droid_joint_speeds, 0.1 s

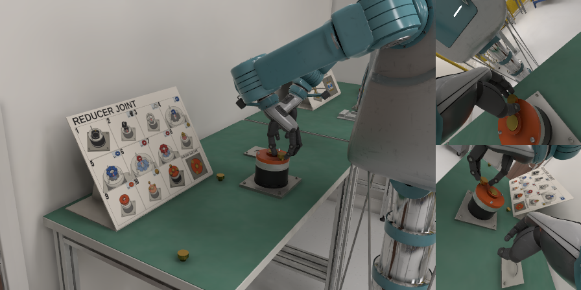R joints 92 14 -145 71 7 19 84, 491 -80 104, 0 0 -100, 25 97 0, 10, tips 16 29 124, 15 65 126, 7 43 74. L joints 61 15 -81 69 96 -94 -112, 368 75 121, 1 0 -100, 96 28 1, 25, tips 17 -26 124, 24 -66 125, 6 -66 125. Torso joints 470. Base. Camera -364 1022 589, 68 -64 -36, -68 -73 3

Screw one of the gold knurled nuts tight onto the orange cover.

[0.00, 0.00, 0.00, 0.00, 0.00, 0.00, 0.00, 0.89, 0.000, 0.000, 0.000, 0.000, 0.000, 0.000, 0.000, 0.000, 0.000, -0.34, 0.59, 0.35, 0.74, -0.10, 0.86, 1.44, 0.74, 0.000, 0.000, 0.000, 0.000, 0.000, 0.000, 0.000, 0.000, 0.000, 0.000, 0.000, 0.000, 0.00]
